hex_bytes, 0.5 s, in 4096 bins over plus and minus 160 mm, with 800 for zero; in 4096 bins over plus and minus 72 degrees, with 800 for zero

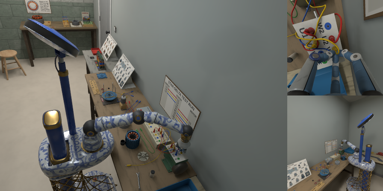R 417 1115 877, 13 98 14, 93 -7 -37, 0, tips 0 -7 145, 8 8 146, -1 2 142. Base. Camera 1302, 7 59 80, 99 -11 0

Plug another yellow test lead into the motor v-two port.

8278025ED7FB80380FC948006DC8379288B28566E28AE84D800800800
